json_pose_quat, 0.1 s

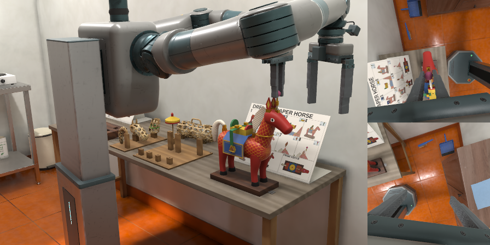R 382 -577 1173, 0 0 -100, -29 -96 0, 128. L 567 -228 1126, 0 -2 -100, -99 -14 0, 23. Base. Camera -555 -1248 1427, 54 80 -26, 82 -57 -4
{"right": {"position": [0.382, -0.577, 1.173], "rotation": [0.000, -0.989, 0.148, -0.001], "gripper": 0.128}, "left": {"position": [0.567, -0.228, 1.126], "rotation": [0.004, 0.755, -0.656, 0.007], "gripper": 0.023}, "base": [0.000, 0.000, 0.000]}

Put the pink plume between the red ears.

{"right": {"position": [0.383, -0.577, 1.173]}, "left": {"position": [0.568, -0.228, 1.127], "rotation": [0.005, 0.755, -0.656, 0.005], "gripper": 0.020}}
